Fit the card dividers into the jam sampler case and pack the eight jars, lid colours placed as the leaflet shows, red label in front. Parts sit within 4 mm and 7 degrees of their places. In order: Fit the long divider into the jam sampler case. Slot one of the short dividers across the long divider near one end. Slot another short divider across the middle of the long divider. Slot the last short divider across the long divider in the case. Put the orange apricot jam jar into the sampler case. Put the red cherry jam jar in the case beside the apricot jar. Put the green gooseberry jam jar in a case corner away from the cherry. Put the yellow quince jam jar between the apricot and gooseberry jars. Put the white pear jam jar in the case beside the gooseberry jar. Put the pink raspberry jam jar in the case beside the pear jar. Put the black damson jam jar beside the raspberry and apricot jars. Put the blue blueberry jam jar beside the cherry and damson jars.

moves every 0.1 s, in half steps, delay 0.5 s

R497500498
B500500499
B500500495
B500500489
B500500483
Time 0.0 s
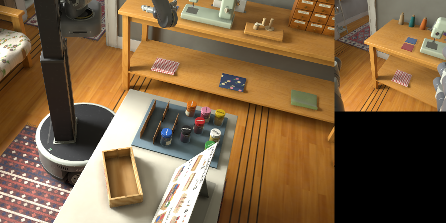C544 R513742717486529595599499515152t500408676i530590678m500590678r470590678e469639650

B500500477
R499502495 B500500472
B500500467
R499500495 B500500463
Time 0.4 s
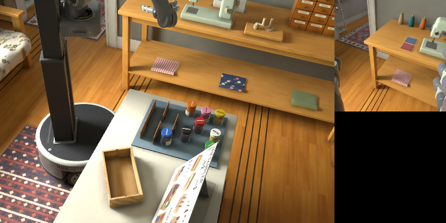C544 R514742715488529595599499513152t500408676i530590678m500590678r470590678e468638649

R499500495 B500500458
B500500453
B500500448
B500500444
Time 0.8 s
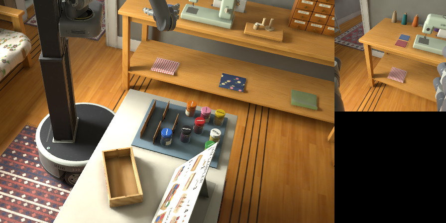C544 R517742705496529596600499505152t500408676i530590678m500590678r470590678e467639643

B500500441
B500500437
R496502495 B500500433
B500500427
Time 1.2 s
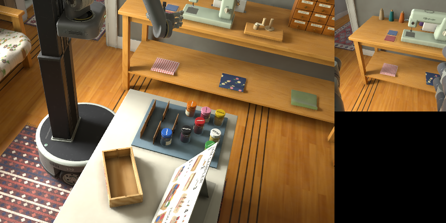C544 R522742686509529595600499490152t500408676i530590678m500590678r470590678e462639632

B500500425
B500500425
B500500423
R489498487501502498500 B500500420
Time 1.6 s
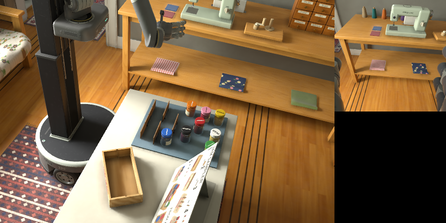C544 R520741659527528592596499472152t500408676i530590678m500590678r470590678e455639620

B500500418
R507508481 B500500418
B500500417
B500500416
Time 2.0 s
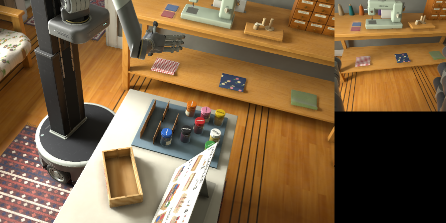C544 R517742633548530583587499450152t500408676i530590678m500590678r470590678e444640607

B500500416
B500500416
B500500417
B500500417
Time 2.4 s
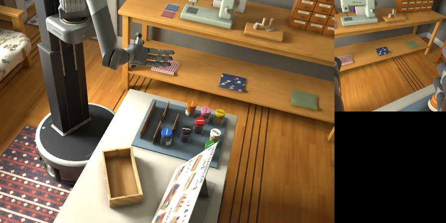C544 R504742600568529568571499429152t500408676i530590678m500590678r470590678e427641594

B500500419
B500500421
B500500423
B500500423
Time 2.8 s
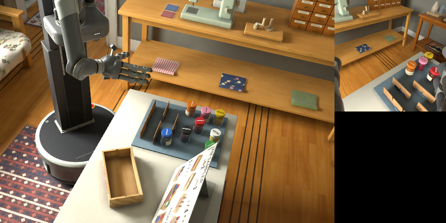C544 R483742572583528548550499413152t500408676i530590678m500590678r470590678e408640589

B501499425
B501499430
B500499435
B500499438
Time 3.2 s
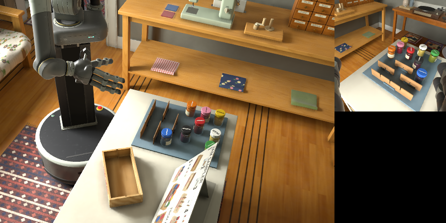C544 R459742555592529526528499404152t500408676i530590678m500590678r470590678e389640588

R508510486 B500499442
B500499445
B499499449
B499499454
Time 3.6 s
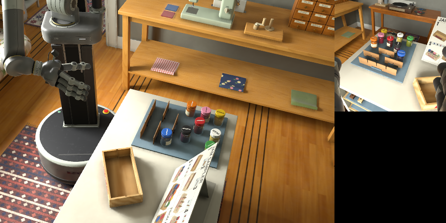C544 R431741545596529505506498400152t500408676i530590678m500590678r470590678e372640590

B500499459
B500499464
B500499469
R501502498 B500499474
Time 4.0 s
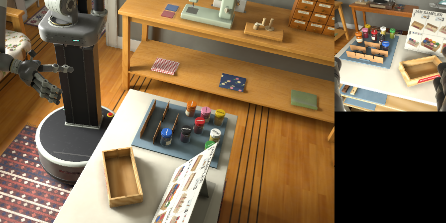C544 R410742538595529489489499401152t500408676i530590678m500590678r470590678e359641594

B499499480
B499499485
R501502498 B500499490
B501499495
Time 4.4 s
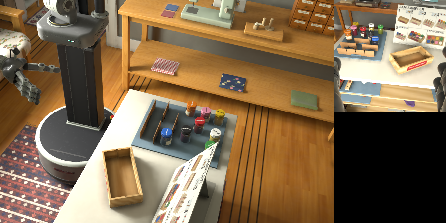C544 R395742537593529478477499403152t500408676i530590678m500590678r470590678e351641598

R500504496 B507499499
B520500501
B535500505
B546500507
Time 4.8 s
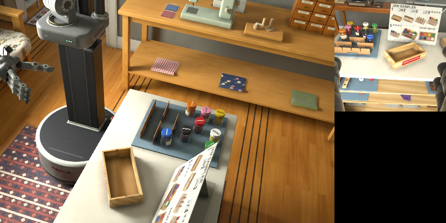C544 R389742537592529473472499404152t500408676i530590678m500590678r470590678e348641601

B552500506
B551501506
B545501505
B531501504
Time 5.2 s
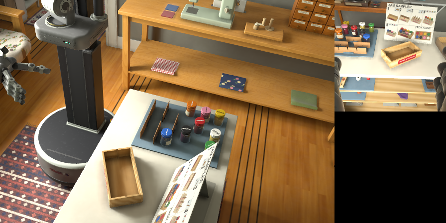C544 R385742530592529472471499404152t500408676i530590678m500590678r470590678e344641593

B513501503
B502501507
B499501514
B500501525
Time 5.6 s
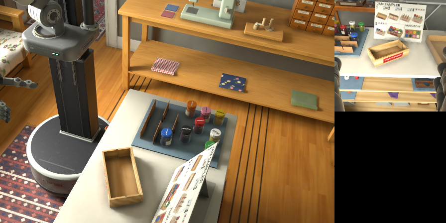C544 R379743506592529473472500404152t500408676i530590678m500590678r470590678e339640573

R501504498 B500501537
B500501549
R504502500 B500501559
B500501566
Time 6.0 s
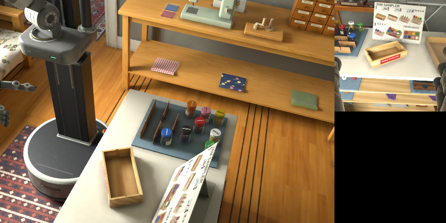C544 R382742505593529476475499403152t500408676i530590678m500590678r470590678e340639569

R502502501500498500500 B500501570
B500501573
B500501574
B500501572
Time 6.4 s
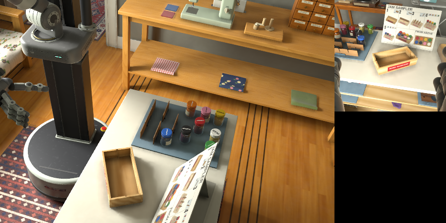C544 R402742506595529489489499401152t500408676i530590678m500590678r470590678e350639563

B500501568
B500501562
B500501554
R498502499 B500501544
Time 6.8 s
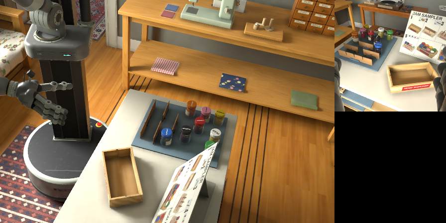C544 R430742513595529512513499401152t500408676i530590678m500590678r470590678e366640557

B500501532
B500501520
R498502499
R497502498500502500500
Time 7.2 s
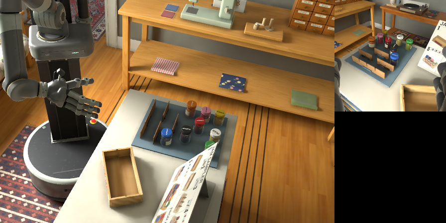C544 R452742525591529530531499405152t500408676i530590678m500590678r470590678e382640555

hold
hold
hold
R515510507502498508500 B500500500
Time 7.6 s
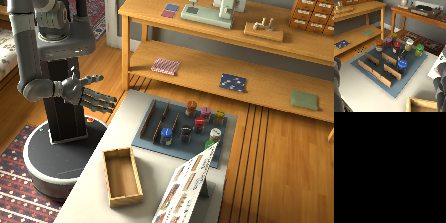C544 R460742529589529536538499407152t500408676i530590678m500590678r470590678e387640555

R530518512505496519500
R547516519504496528500
R555512522505498534500
R559504522503500537500
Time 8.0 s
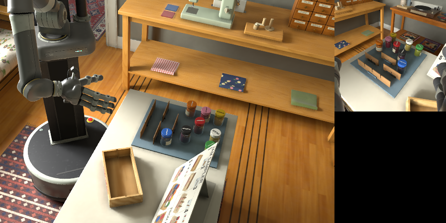C544 R459742529589529535537499407152t500408676i530590678m500590678r470590678e387639556

R562500521500502538500
R563498520499506537500
R565498521495508535500
R568498518493512535500
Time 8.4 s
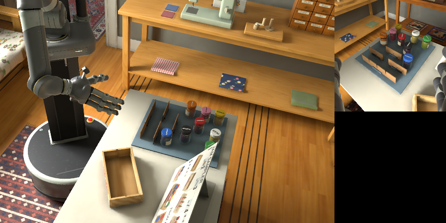C544 R468746533581544539538510408152t500408676i530590678m500590678r470590678e396636561

R575498520489516533500
R581498521485520528500
R585498522484526523500
R592498526482530517500
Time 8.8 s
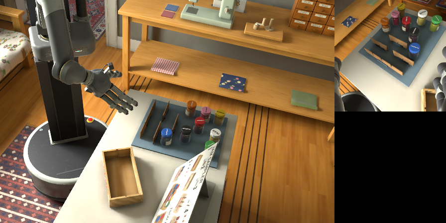C544 R482746538567565536531520407152t500408676i530590678m500590678r470590678e407629573

R595502532481530512500
R598502539482532503500
R597500545482532496500
R593500552484532488500
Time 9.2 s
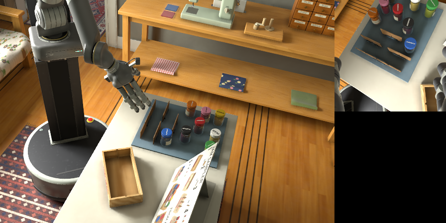C544 R499746542555581520512516402152t500408676i530590678m500590678r470590678e415625586

R588498559485532482500
R577482561488528481500
R564462560492524479500
R549458551495518481500
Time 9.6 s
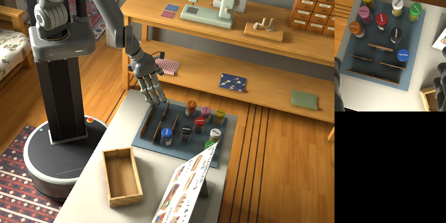C544 R521745550554584496488503401152t500407676i530590678m500590678r470590678e422624597

R531470533497512486500
R517486518
hold
R500502500
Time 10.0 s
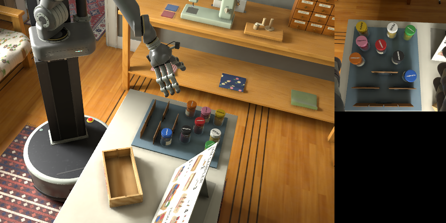C544 R539740563562575478467499406152t500407676i530590678m500590678r470590678e427624606

hold
hold
hold
hold
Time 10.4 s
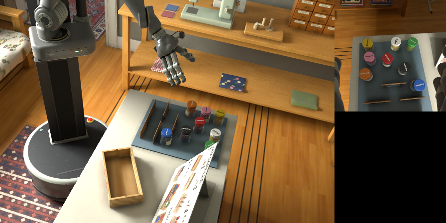C544 R543735568565571473462500407152t500407676i530590678m500590678r470590678e427623611

R498506499
R498508499
hold
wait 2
R493514500496492502500t500504500i500496500m500496500r500496500
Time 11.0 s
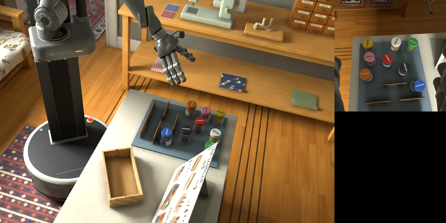C544 R543735568565571473462500407152t500407676i530590678m500590678r470590678e427623611

R486524501493484507500t500512500i500488500m500488500r500488500
R479532499494478510500
R478536505493472512500t500510499i500489499m500489499r500489499
R476540502492470514500t500508499i500489499m500489499r500489499
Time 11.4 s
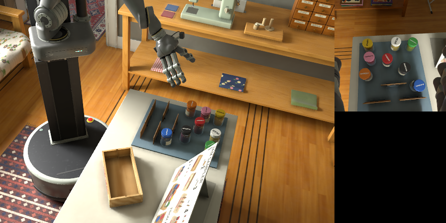C544 R543736568565571473462500407152t500407676i530590678m500590678r470590678e427623610

R475540503491470515500t500507500i500489500m500489500r500489500
R475540503491470515500t500506500i500488500m500488500r500488500
R476542504491468515500t500507500i500487500m500487500r500487500
R476542502491468515500t500508500i500488500m500488500r500488500
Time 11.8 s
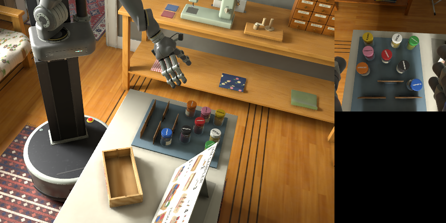C544 R540741568564573478475493403137t500418676i530579678m500579678r470579678e426624602

R475540503492470514500t500509499i500488500m500488500r500488500
R475540506492470514500t500509499i500488500m500488500r500488500
R476540504491470515500t500510500i500488500m500488500r500488500
R477542503491470515500t500510500i500488500m500488500r500488500
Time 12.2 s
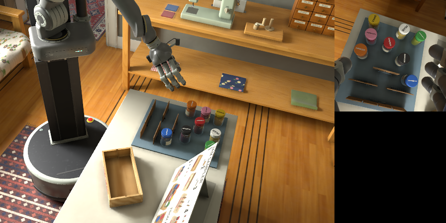C544 R535749569560579487500484401115t500426676i530565678m500565678r470565678e427626596

R478542505491470515500t500511500i500488500m500488500r500488500
R476540504489470514500t500511500i500488500m500488500r500488500
R476540504489470514500t500512500i500488500m500488500r500488500
R476540504491470515500t500512500i500488500m500488500r500488500
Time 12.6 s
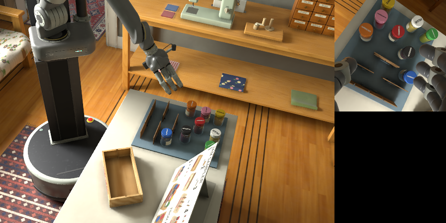C544 R529758570553584494525478406091t500436676i530550678m500550678r470550678e429628592

R476540504491470515500t500512500i500488500m500488500r500488500
R476540504489470514500t500512500i500494500m500494500r500494500
R476538504489470514500t500512500i500495500m500495500r500495500
R477540507490468517500t500512500i500496500m500496500r500496500
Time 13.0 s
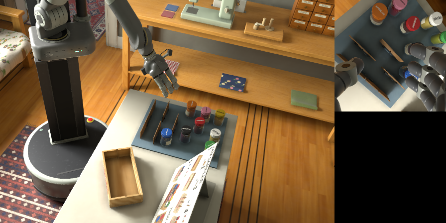C544 R524767571544590499550474417065t500448676i530536678m500536678r470536678e433631590

R478540505490470517500t500512500i500497500m500497500r500497500
R478540505489470514500t500502500i500499500m500499500r500499500
R478540505489470514500t500505498i500496499m500496499r500496499
R477540507491470515500t500504500i500499500m500499500r500499500
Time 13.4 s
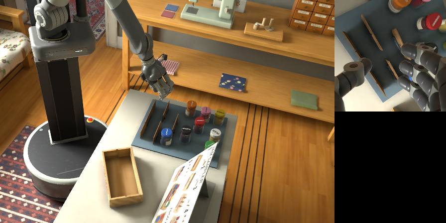C544 R518776572534594500570475433040t500461676i530524678m500524678r470524678e438634590

R480540506492472514500
R484544504492480509500t500503500r500501500
R490542501494488506500i500499500m500499500r500499500
R495528501498494503500t500507498i500496499m500496499r500496499
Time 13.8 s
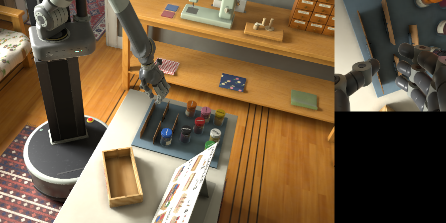C544 R513785573523597499587479455027t500471676i530521678m500521678r470521678e444638591

Rt500501500i500501500m500501500r500499500
Rt500504499i500499500m500499500r500499500
Rt500499501i500503501m500503501r500503501
hold
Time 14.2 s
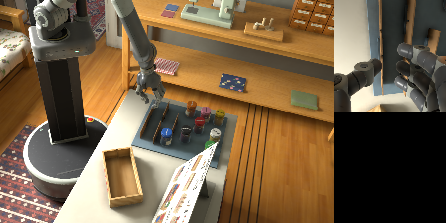C544 R509794574515599497595485473021t500475676i530520678m500520678r470520678e451642592

Rm500502500
Ri500501500r500501500
R502500501
hold
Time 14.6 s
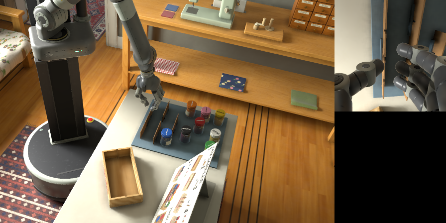C544 R508796574514599496595485474017t500478675i530519678m500519678r470518678e451643592

hold
hold
R496504500499500502500
R493504500
hold
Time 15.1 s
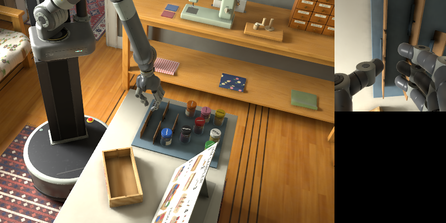C544 R509796574514599496595485474020t500477676i530520678m500521678r470520678e451643593

hold
R498502499
hold
R500506500
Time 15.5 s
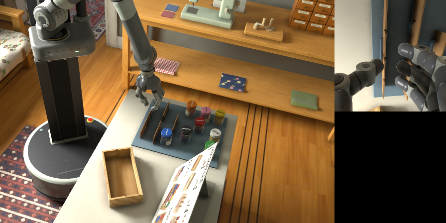C544 R508796574513599496596486474020t500477676i530521678m500521678r470520678e451643593

R500524500
R500544500
R500556500
R500560500
R498556499
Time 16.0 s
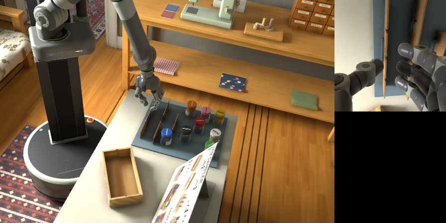C544 R508796574513599496596486474020t500477676i530521678m500521678r470520678e452643593

R498546499
R500526500501500498500
hold
hold
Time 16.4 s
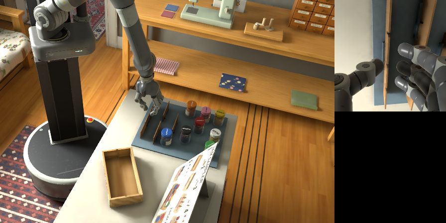C544 R508807574513599496596486474020t500477676i530521678m500521678r470520678e458651591

R499500502500500500500
R500502500t500504500i500495500m500496500r500496500
Rm500495500r500495500
Rt500505500i500495500r500495500
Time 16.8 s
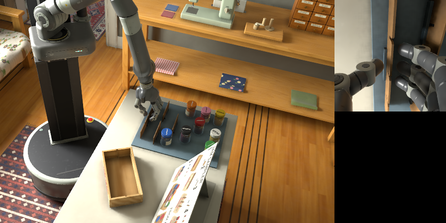C544 R508813574513599497596486474020t500477676i530521678m500521678r470520678e461655589

Rt500505500i500494500m500495500r500495500
Rt500504500i500495500m500495500r500495500
Rt500504500i500494500m500495500r500495500
Rt500504500i500494500m500495500r500495500
